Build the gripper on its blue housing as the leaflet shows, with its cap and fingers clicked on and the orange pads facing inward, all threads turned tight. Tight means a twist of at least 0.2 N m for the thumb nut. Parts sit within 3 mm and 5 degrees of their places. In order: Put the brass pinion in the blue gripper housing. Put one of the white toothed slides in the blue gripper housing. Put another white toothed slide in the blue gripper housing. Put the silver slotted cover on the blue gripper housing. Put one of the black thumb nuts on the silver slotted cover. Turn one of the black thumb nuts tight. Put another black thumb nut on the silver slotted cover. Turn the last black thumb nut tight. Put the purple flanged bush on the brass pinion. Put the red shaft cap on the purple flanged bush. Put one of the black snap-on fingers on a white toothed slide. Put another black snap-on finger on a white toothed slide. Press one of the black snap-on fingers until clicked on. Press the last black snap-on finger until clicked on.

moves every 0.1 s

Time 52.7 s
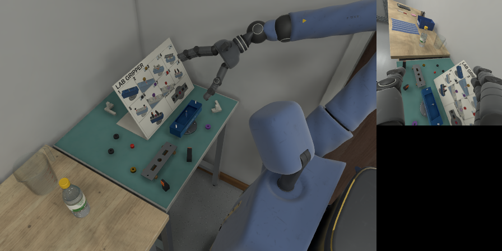C549 R506669462419550470450466580152t500408677i515590678m485590678e671588439

R500499498
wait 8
R499499498t500501500i500499500m500499500
R492499493t500509500i500491500m500491500e503507512
R486499489t500512500i500488500m500488500e504512521
R489499491t500511500i500489500m500489500e504510517
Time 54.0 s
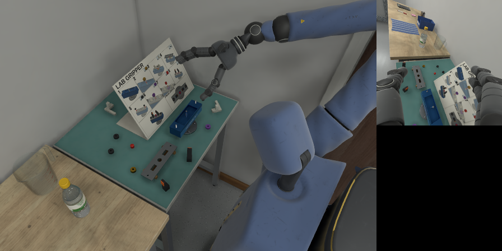C549 R503670460419550470450466580143t500416677i515582679m485582679e671590444

R496498496t500509499i500490499m500490499
Rt500507499i500489499m500489499
Rt500506500i500489500m500489500
Rt500506500i500488500m500488500
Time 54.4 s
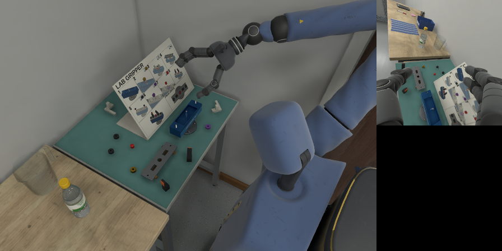C549 R502669459419550470450466580120t500426676i515569678m485569678e671591445

Rt500507500i500488500m500488500
R500498498t500508500i500488500m500488500
R500497497t500508500i500488500m500488500
Rt500509500i500488499m500488499
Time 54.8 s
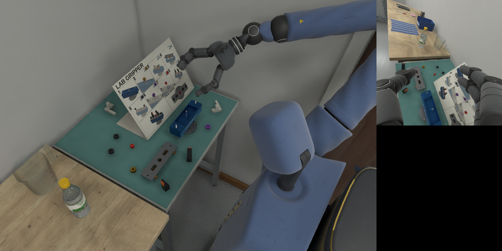C549 R502669459419550470450466580098t500435677i515555678m485555678e671591445

Rt500509500i500488495m500488495
Rt500509500i500488489m500488489
Rt500509500i500487484m500487484
Rt500510500i500489487m500489487
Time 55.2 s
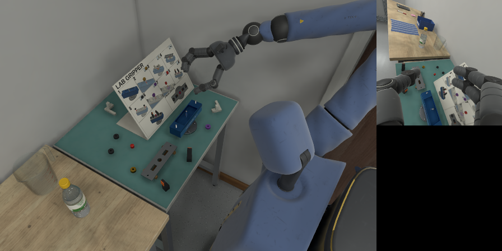C549 R502669459419550470450466580070t500445677i515538668m485538668e671591445

R500497498t500512493i500490492m500490492
R500494498t500512488i500497498m500497498e502498501
R500491498t500512483i500496499m500496499e502493502
R500488498t500512488e502490502
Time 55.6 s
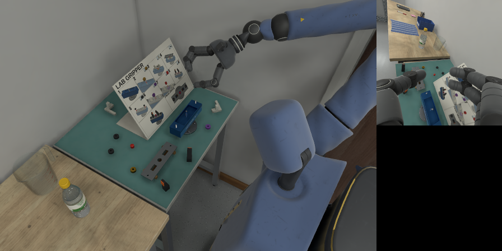C549 R502667459419550470450466580047t500461666i515530660m485530660e671589445

R500485498t500509493e502488502
R500481498t500504501e503485502
R500478498t500500503i500495498m500495498e503482501
R500476498t500498499i500499500m500499500e503482500
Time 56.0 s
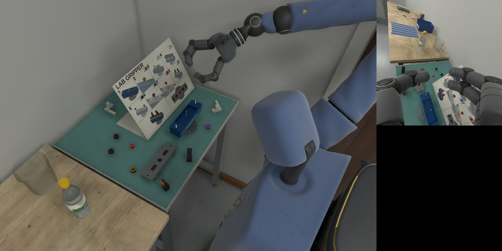C549 R502660459419550470450466580037t500468661i515528660m485528660e671581445

R500473499t500504497e504483499
R500475499t500503498e504483500
R501479498e503483502
R500479498e503482502
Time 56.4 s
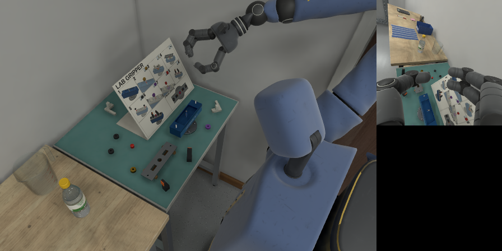C549 R502650459419550470450466580034t500471659i515527660m485527660e672573444

R500478499e503482502
R500478498e502482502
R500478498e503482502
R500478498e503481501
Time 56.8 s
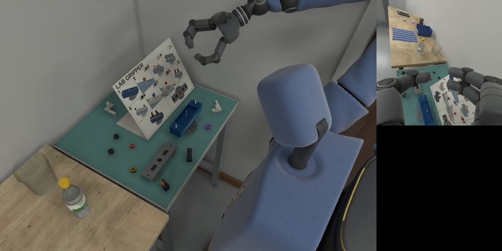C549 R502640459419550470450466580034t500471659i515527660m485527660e672564444

R500479498e502482501
R500479498e502482502
R500478498e503482502
R500478498e503482502
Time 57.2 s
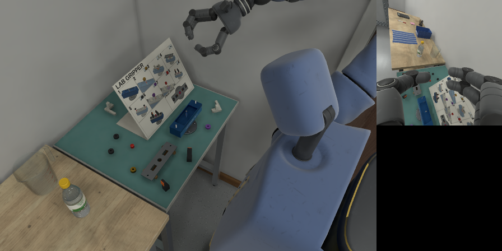C549 R502632459419550470450466580034t500471659i515527660m485527660e672555444

R500477498e503482501
R500478498e503482501
R500478498e503482501
R500478498e503482502
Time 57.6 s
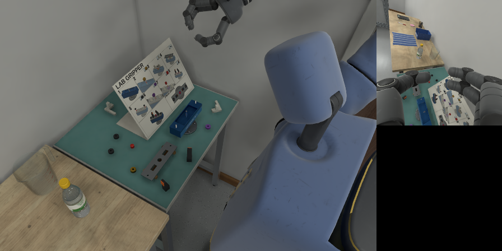C549 R502623459419550470450466580034t500471659i515527660m485527660e672546444

R500479498e503482502
R500479498e503482502
R500479498e503482501
R500479498e503482501
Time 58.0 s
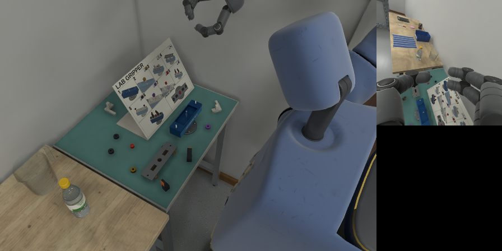C549 R502614459419550470450466580034t500471659i515527660m485527660e672537444

R500478498e503482501
R500478498e503482501
R500479498e503483501
R500480498e503484502
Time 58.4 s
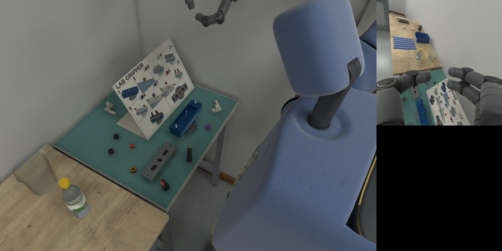C549 R502605459419550470450466580034t500471659i515527660m485527660e671528444

R500480498e503484502
R501480498e503483502
R501477498e504482501
R500476498e503481501
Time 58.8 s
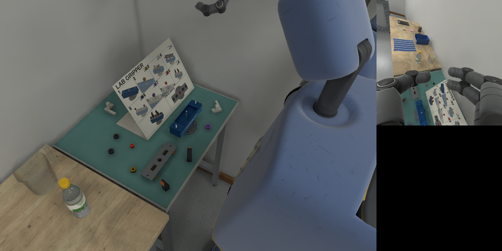C549 R502598459419550470450466580034t500471659i515527660m485527660e672520444

R500478498e502482502
R500480498e503482502
R500478498e503482502
R500477498e503482501
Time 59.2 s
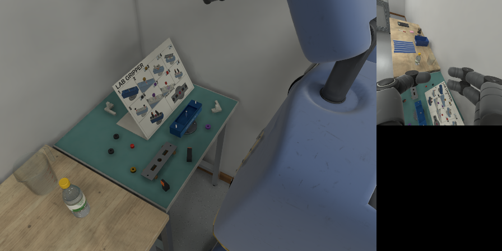C549 R502588459419550470450466580034t500471659i515527660m485527660e671511444

R500477497e503482501
R500478497e503482502
R500478498e503482502
R500478498e503482501
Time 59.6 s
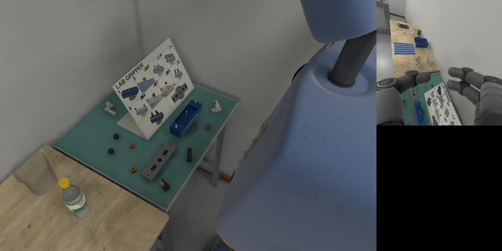C549 R502579459419550470450466580034t500471659i515527660m485527660e671501444

R500479498e503482502
R500482498e502482503
R500487498e502485504
R500490497e503491503
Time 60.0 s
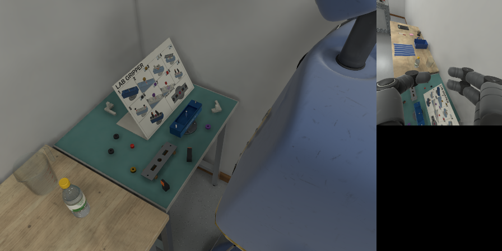C549 R502572459419550470450466580034t500471659i515527660m485527660e671493445

R500493497e503497501
hold
hold
hold
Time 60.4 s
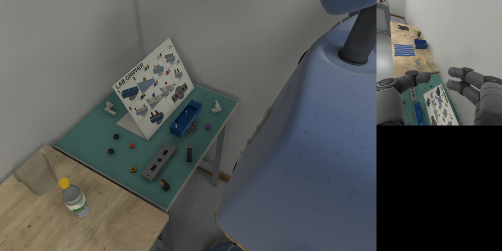C549 R502570459419550470450466580034t500471659i515527660m485527660e671491445

B499502503
B497507511
R500498497 B494514523
B491522536
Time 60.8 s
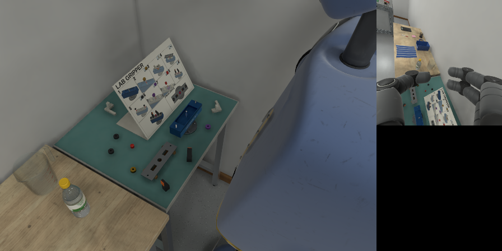C549 R497570455420550467447466578034t500471659i515527660m485527660e666491445

B488529547
B485535557
B483539565
B481543571
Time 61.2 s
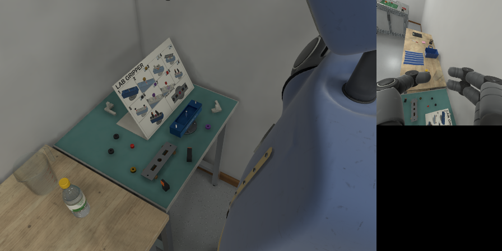C549 R476570424426550455435466568034t500471659i515527660m485527660e645491443

B479546576
B478547577
B478547578
B479545575
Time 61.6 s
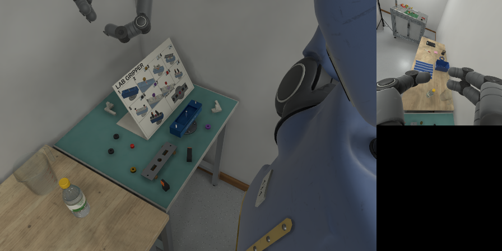C549 R454570373440550438420466549034t500471659i515527660m485527660e617491436

B481544571
B483539563
B485534555
B488528545
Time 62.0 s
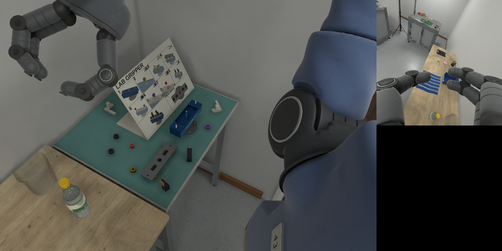C549 R447570334452550428412466534034t500471659i515527660m485527660e594492425

B492520533
B495513521
B497506509
hold
